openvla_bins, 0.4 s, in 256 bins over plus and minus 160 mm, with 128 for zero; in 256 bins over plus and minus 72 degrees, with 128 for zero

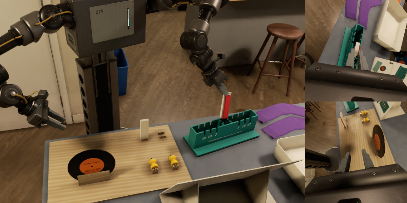R -333 80 1070, 66 47 58, 25 59 -76, 34. L 309 -41 1265, 55 68 48, 39 30 -87, 10. Base. Camera 956, 3 -79 -61

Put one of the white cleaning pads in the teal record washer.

128 128 128 128 128 128 79 127 131 133 128 128 128 0 128 128 128
